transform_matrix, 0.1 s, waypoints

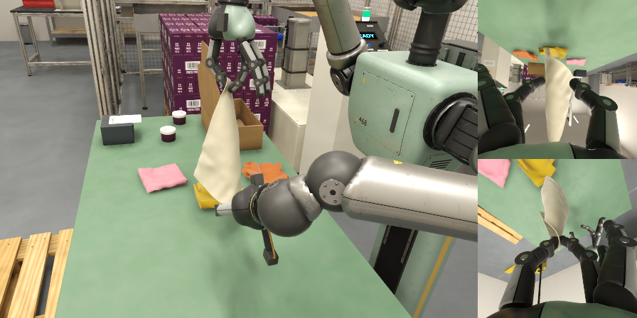R 532 13 381, 7 10 -99, -81 59 0, 0, tips 0 -4 144, 23 78 145, 0 8 149, -23 78 145. L 532 159 177, -1 -82 -58, 100 -1 -1, 39, tips 0 30 145, 23 -103 129, 0 -28 146, -23 -103 129. Base. Camera 708 689 587, -26 -84 -48, -96 27 4
right matrix: -0.582 -0.810 0.068 0.532 -0.804 0.586 0.101 0.013 -0.122 0.004 -0.993 0.381; gripper: 0.000; thumb: 0.000 -0.004 0.144; index: 0.023 0.078 0.145; middle: 0.000 0.008 0.149; ring: -0.023 0.078 0.145
left matrix: -0.004 1.000 -0.013 0.532 0.577 -0.008 -0.817 0.159 -0.817 -0.011 -0.577 0.177; gripper: 0.039; thumb: 0.000 0.030 0.145; index: 0.023 -0.103 0.129; middle: 0.000 -0.028 0.146; ring: -0.023 -0.103 0.129
base: 0.000 0.000 0.000

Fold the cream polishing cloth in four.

right matrix: -0.586 -0.807 0.077 0.532 -0.800 0.591 0.105 0.013 -0.130 0.000 -0.991 0.381; thumb: 0.000 0.023 0.127; middle: 0.000 -0.036 0.116
left matrix: -0.004 1.000 -0.013 0.532 0.577 -0.008 -0.817 0.160 -0.817 -0.010 -0.577 0.178; gripper: 0.040; index: 0.023 -0.102 0.130; ring: -0.023 -0.102 0.129
